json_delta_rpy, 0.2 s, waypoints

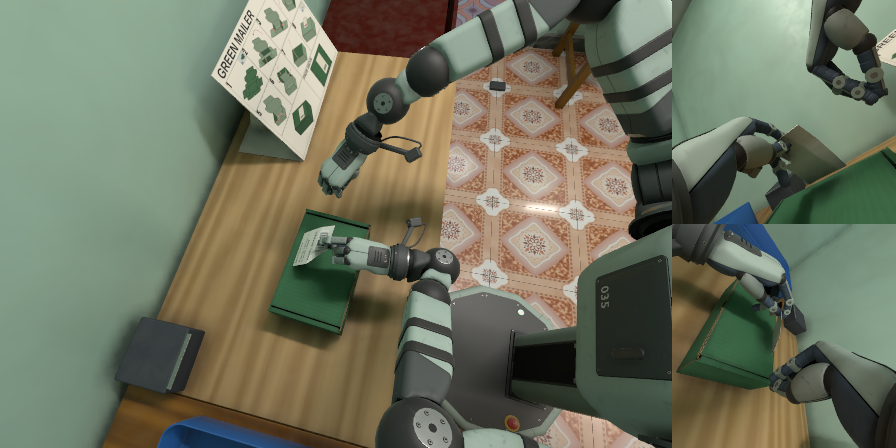R 577 -141 952, 17 1 -99, 50 86 9, 0, tips 12 36 104, 19 42 106, 4 41 105, -11 42 102. L 559 -24 943, 85 1 -53, -51 -25 -82, 0, tips 15 -56 98, 19 -61 104, 2 -16 87, -8 -36 46. Base. Camera 450 149 1510, 18 -36 -92, -95 -29 -7

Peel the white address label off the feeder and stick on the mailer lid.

{"right": {"position": {"x": 5.2, "y": 12.9, "z": -3.3}, "rotation": {"roll": -0.1, "pitch": 0.4, "yaw": 2.0}, "thumb": {"thumb_x": 0.4, "thumb_y": 2.5, "thumb_z": -0.8}, "index": {"index_x": -0.4, "index_y": -2.2, "index_z": -0.5}, "middle": {"middle_x": -0.4, "middle_y": -0.8, "middle_z": -0.6}, "ring": {"ring_x": 0.0, "ring_y": 0.8, "ring_z": 0.0}}, "left": {"position": {"x": -1.9, "y": -1.7, "z": -6.1}, "rotation": {"roll": 0.2, "pitch": 0.0, "yaw": -0.2}, "thumb": {"thumb_x": -1.8, "thumb_y": -14.1, "thumb_z": -10.1}, "index": {"index_x": -1.3, "index_y": 19.2, "index_z": -6.7}, "middle": {"middle_x": 0.3, "middle_y": -2.1, "middle_z": 2.2}, "ring": {"ring_x": 0.0, "ring_y": 0.0, "ring_z": -0.1}}, "base": {"forward": 0.1, "left": 0.0, "turn_left": 0.0}}
